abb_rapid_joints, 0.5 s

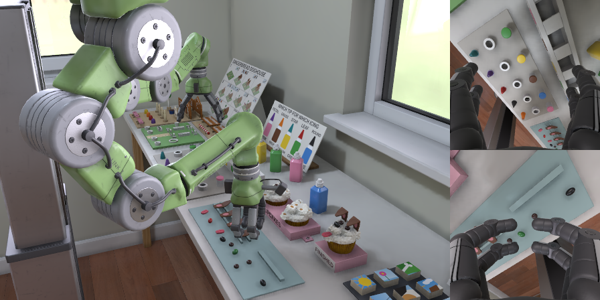R joints -26 -50 69 84 133 125 -70, 330 -87 73, 5 -3 -100, -61 -79 -1, 18, tips 18 -17 131, 18 17 131, -18 16 131, -18 -17 131. L joints 46 2 68 39 127 140 -130, 415 539 167, 0 0 -100, 86 -50 0, 126, tips 18 74 147, 18 -74 147, -18 -74 147, -18 74 147. Torso joints 787. Base. Camera -33 -890 639, 33 87 -37, 93 -36 -2
T_ROB_R: MoveAbsJ [-26.4,-50.5,69.0,84.1,133.1,125.3,-70.5], vmax, fine, tool0;
T_ROB_R: g_MoveTo 17.6;
T_ROB_R: Set_thumb [18.2,-16.9,131.1];
T_ROB_R: Set_index [18.4,16.6,130.9];
T_ROB_R: Set_middle [-18.4,16.3,130.9];
T_ROB_R: Set_ring [-18.4,-17.0,130.7];
T_ROB_L: MoveAbsJ [45.7,2.1,67.6,39.1,126.5,139.6,-129.5], vmax, fine, tool0;
T_ROB_L: g_MoveTo 126.1;
T_ROB_L: Set_thumb [18.4,74.0,146.6];
T_ROB_L: Set_index [18.4,-74.1,146.5];
T_ROB_L: Set_middle [-18.4,-74.1,146.5];
T_ROB_L: Set_ring [-18.4,74.1,146.5];
Set_torso [787.1];
Set_base [0.0,0.0,0.0];

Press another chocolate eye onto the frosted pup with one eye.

T_ROB_R: MoveAbsJ [-22.9,-53.8,59.4,90.4,137.2,116.6,-56.1], vmax, fine, tool0;
T_ROB_R: g_MoveTo 17.4;
T_ROB_R: Set_thumb [18.2,-16.9,131.6];
T_ROB_R: Set_index [18.4,16.4,130.6];
T_ROB_R: Set_middle [-18.4,15.9,130.9];
T_ROB_L: MoveAbsJ [45.6,2.1,67.5,39.1,126.5,139.5,-129.4], vmax, fine, tool0;
Set_base [-0.2,-0.2,0.0];
